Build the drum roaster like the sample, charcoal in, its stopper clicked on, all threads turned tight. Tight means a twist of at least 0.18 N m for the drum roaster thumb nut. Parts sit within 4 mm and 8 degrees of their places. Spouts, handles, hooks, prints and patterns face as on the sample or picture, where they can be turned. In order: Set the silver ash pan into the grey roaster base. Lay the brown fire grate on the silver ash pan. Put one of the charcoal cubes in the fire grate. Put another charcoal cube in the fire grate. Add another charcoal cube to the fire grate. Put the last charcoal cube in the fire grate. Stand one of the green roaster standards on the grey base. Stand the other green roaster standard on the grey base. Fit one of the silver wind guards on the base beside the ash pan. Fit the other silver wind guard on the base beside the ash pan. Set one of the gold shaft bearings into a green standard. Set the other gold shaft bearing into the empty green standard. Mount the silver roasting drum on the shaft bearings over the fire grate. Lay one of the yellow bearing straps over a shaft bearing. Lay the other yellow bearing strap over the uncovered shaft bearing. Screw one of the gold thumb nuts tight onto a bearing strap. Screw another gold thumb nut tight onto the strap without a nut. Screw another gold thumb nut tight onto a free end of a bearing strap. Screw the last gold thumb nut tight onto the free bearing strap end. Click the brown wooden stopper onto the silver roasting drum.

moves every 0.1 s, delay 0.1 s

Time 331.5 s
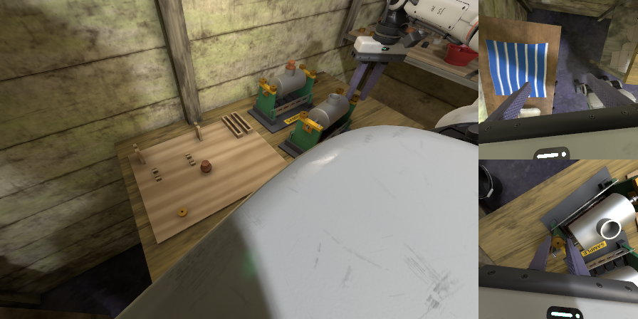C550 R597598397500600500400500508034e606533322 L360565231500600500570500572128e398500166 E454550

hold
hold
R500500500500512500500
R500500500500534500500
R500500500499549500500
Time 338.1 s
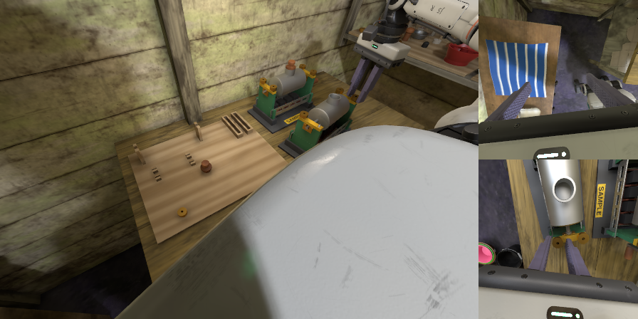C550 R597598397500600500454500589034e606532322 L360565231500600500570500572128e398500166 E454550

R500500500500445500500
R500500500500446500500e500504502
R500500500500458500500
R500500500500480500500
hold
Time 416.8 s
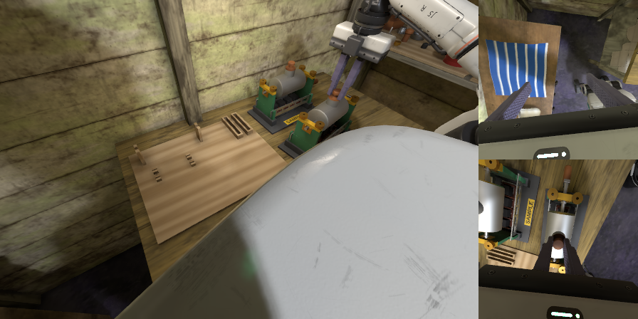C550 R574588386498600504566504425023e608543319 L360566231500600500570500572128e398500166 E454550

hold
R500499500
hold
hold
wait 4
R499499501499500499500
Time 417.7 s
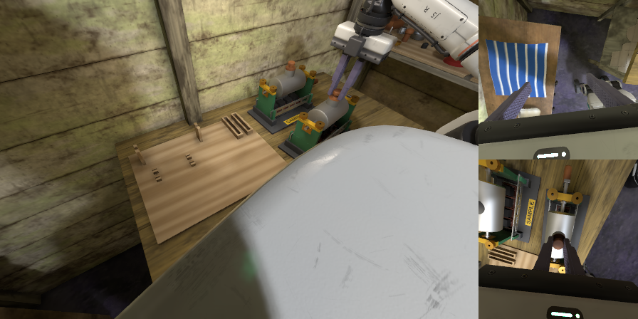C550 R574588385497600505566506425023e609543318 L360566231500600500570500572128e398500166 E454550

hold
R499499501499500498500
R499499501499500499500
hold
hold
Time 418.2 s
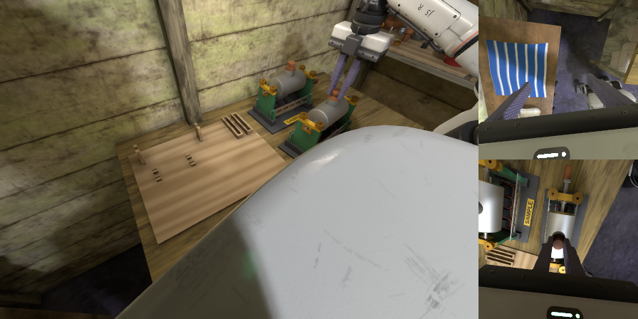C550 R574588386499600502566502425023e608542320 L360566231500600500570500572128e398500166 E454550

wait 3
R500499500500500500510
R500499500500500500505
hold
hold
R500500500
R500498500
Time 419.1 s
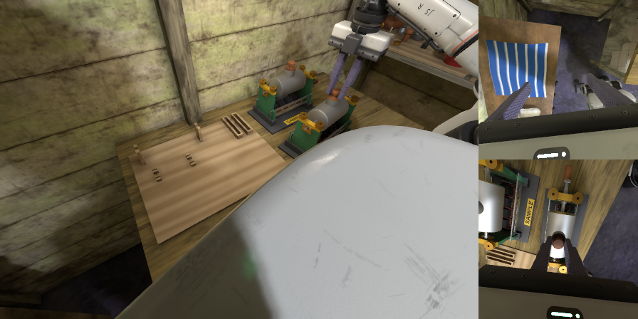C550 R574588386499600502566502425028e607542320 L360566231500600500570500572128e398500166 E454550

R500497500
R500498501
R499499501
R499500501
R499500501
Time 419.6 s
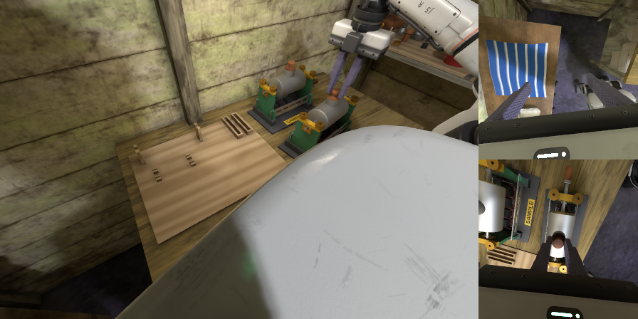C550 R573587386499600502566502425028e607542321 L360566231500600500570500572128e398500166 E454550

hold
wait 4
R500500500500500500516
hold
hold
hold
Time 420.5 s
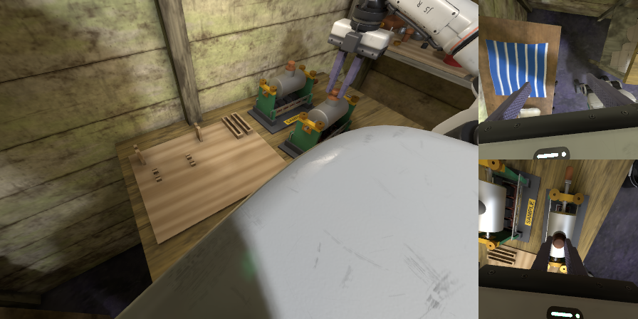C550 R573587386499600502566502425029e607542321 L360566231500600500570500572128e398500166 E454550

hold
hold
R500493500
R500479500
R497473499500500500536
R491479497
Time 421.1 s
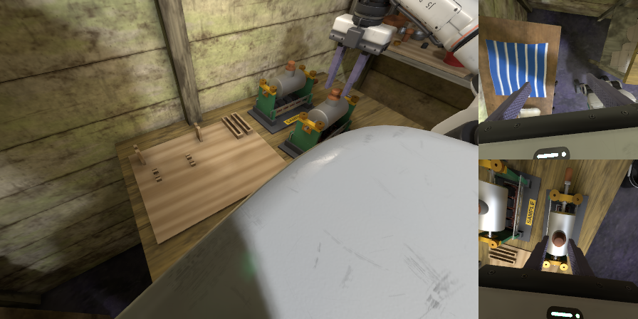C550 R573583386499600502566502425044e606541322 L360566231500600500570500572128e398500166 E454550

R488485497
R486487497
R486486496
R477488493
R462493488
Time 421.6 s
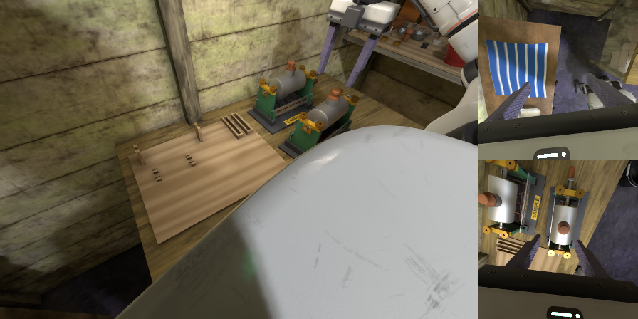C550 R567573385499600502566502425080e603539326 L360566231500600500570500572128e398500166 E454550

R451497486
R447498485
R454499486
R465499489
R479499493
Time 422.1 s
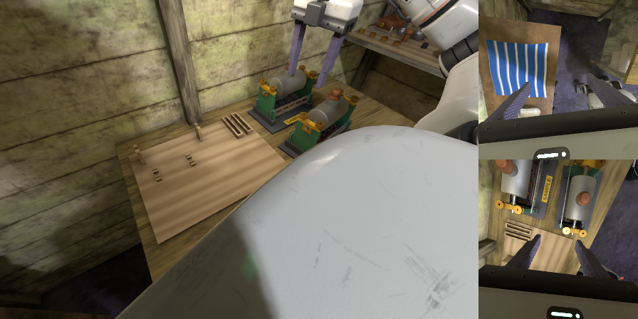C550 R543571378500600503566502425080e595536333 L360566231500600500570500572128e398500166 E454550

R491500497
hold
hold
hold
hold
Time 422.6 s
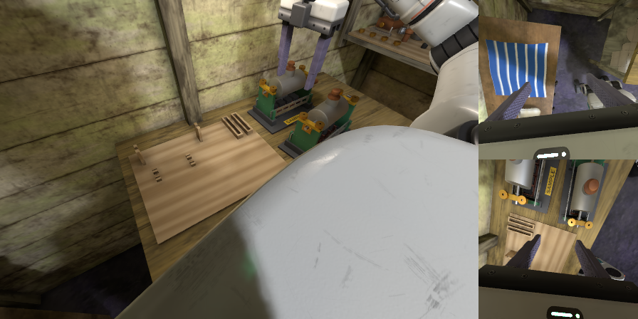C550 R537571376499600502566502425080e593536335 L360566231500600500570500572128e398500166 E454550

hold
hold
hold
hold
hold
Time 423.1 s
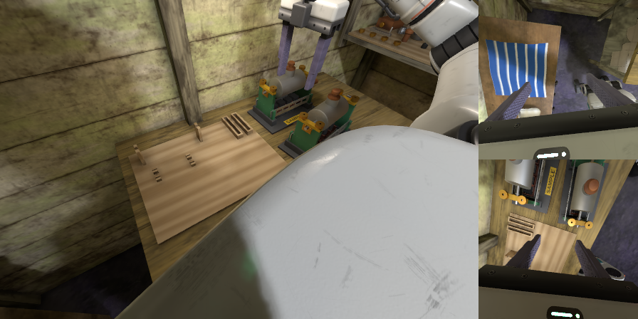C550 R537571376499600502566502425080e593536335 L360566231500600500570500572128e398500166 E454550

hold
hold
hold
hold
hold
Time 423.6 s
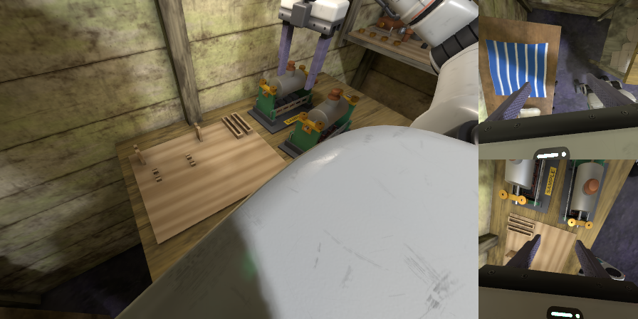C550 R537571376499600502566502425080e593536335 L360566231500600500570500572128e398500166 E454550

done
